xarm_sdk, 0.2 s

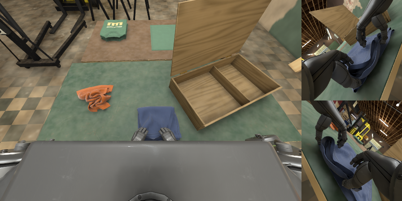R 208 -72 46, 31 15 -94, 84 42 34, 49, tips 13 9 104, 17 70 105, 3 70 105, -11 70 103, -23 72 92. L 208 40 45, 31 -16 -94, -84 42 -34, 49, tips 12 -8 104, 18 -70 105, 3 -70 105, -11 -70 102, -23 -72 92. Base. Head 0 62. Camera 116 0 682, 47 0 -88, 0 -100 0
right.set_servo_cartesian([208.4, -72.2, 45.7, 160.0, 0.0, 116.7])
right.set_gripper_position(512)
right.move_thumb(12.6, 8.6, 104.4)
right.move_index(17.3, 69.6, 105.2)
right.move_middle(3.2, 69.9, 105.0)
right.move_ring(-10.8, 69.8, 102.5)
right.move_little(-23.0, 71.8, 92.1)
left.set_servo_cartesian([208.5, 40.0, 45.3, -159.9, 0.0, -116.9])
left.set_gripper_position(518)
left.move_thumb(12.4, -8.4, 104.4)
left.move_index(17.7, -70.0, 105.0)
left.move_middle(3.3, -70.3, 105.2)
left.move_ring(-10.6, -70.2, 101.7)
left.move_little(-23.4, -72.2, 91.7)
base.move(0.0, 0.0, 0.0)
head.move(0.0, 62.1)

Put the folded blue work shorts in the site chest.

right.set_servo_cartesian([178.8, -83.3, 48.5, 160.0, 0.0, 116.7])
right.set_gripper_position(509)
right.move_thumb(12.5, 8.2, 104.5)
right.move_index(17.3, 69.6, 105.3)
right.move_middle(3.2, 69.7, 105.0)
right.move_ring(-10.6, 69.7, 102.4)
right.move_little(-23.5, 72.1, 91.6)
left.set_servo_cartesian([178.9, 50.9, 49.1, -159.8, 0.1, -116.9])
left.set_gripper_position(515)
left.move_thumb(12.4, -8.6, 104.4)
left.move_index(17.8, -69.9, 105.0)
left.move_middle(3.4, -70.7, 105.4)
left.move_ring(-10.7, -70.0, 101.9)
left.move_little(-23.3, -71.7, 91.4)
base.move(-0.1, 0.1, 0.0)
head.move(0.1, 62.1)
